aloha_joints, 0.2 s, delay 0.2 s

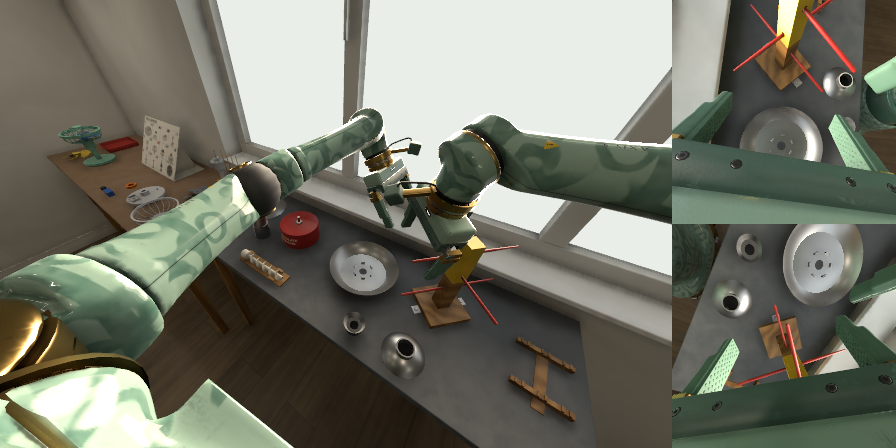R joints 111 9 -99 89 -108 88 -75, 484 41 1076, 15 15 -98, 77 60 21, 110. L joints 87 19 -65 48 136 -108 -41, 614 109 1055, -9 -55 -83, -98 21 -3, 110. Torso joints 349. Base. Camera 137 40 1394, 67 36 -65, 47 -88 0
[1.518, 0.335, -1.143, 0.834, 2.377, -1.891, -0.708, 1.00, 1.939, 0.164, -1.728, 1.552, -1.880, 1.530, -1.311, 1.00, 0.349, 0.000, 0.000, 0.000]

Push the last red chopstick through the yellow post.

[1.519, 0.334, -1.143, 0.833, 2.377, -1.890, -0.709, 1.00, 1.985, 0.121, -1.695, 1.571, -1.859, 1.571, -1.265, 1.00, 0.348, 0.000, 0.000, 0.000]
